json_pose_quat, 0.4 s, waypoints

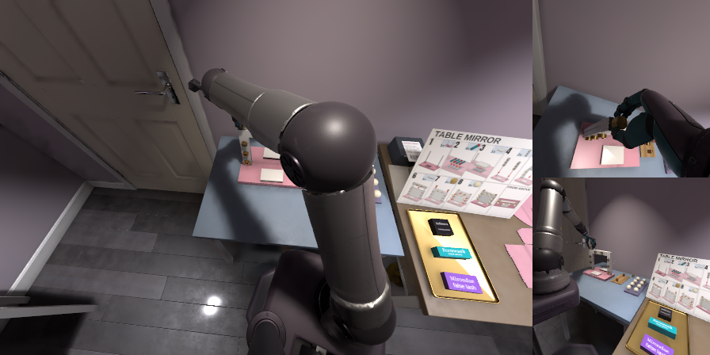R 467 452 262, -2 1 -100, 100 -4 -2, 19, tips 16 29 124, 25 62 125, 6 64 125, -10 41 60, -21 40 54. Base. Camera 6 182 744, 49 19 -85, 36 -93 0
{"arm": {"position": [0.467, 0.452, 0.262], "rotation": [0.010, -0.721, -0.693, 0.004], "gripper": 0.019, "thumb": [0.016, 0.029, 0.124], "index": [0.025, 0.062, 0.125], "middle": [0.006, 0.064, 0.125], "ring": [-0.010, 0.041, 0.060], "little": [-0.021, 0.040, 0.054]}, "base": [0.000, 0.000, 0.000]}

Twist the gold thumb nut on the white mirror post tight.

{"arm": {"position": [0.466, 0.450, 0.262], "rotation": [0.001, -0.618, -0.786, 0.004], "gripper": 0.025, "thumb": [0.016, 0.026, 0.124], "index": [0.025, 0.066, 0.125], "middle": [0.006, 0.070, 0.126], "ring": [-0.010, 0.041, 0.061], "little": [-0.021, 0.040, 0.055]}}
